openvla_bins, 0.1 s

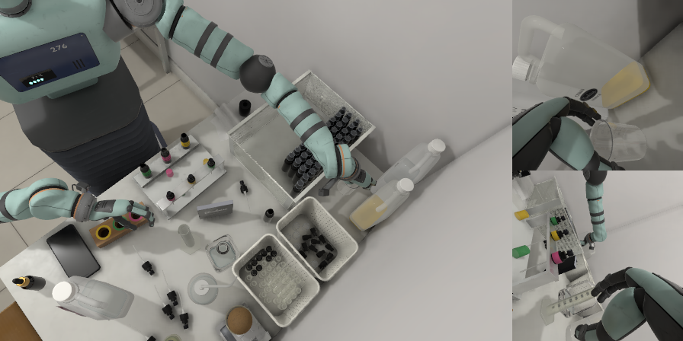R -277 129 800, 48 62 62, 88 -33 -35, 42, tips 13 12 104, 20 66 105, 5 67 105. L 278 30 953, -1 8 100, -96 -27 1, 69, tips 13 2 104, 20 -79 105, 5 -80 106. Base. Camera 928, 9 -38 -92

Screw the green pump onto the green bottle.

128 128 128 128 128 128 135 128 128 128 128 128 128 128 128 128 129 123 116 128 128 128 218 128 128 128 128 128 128 128 128 128 128 128 128
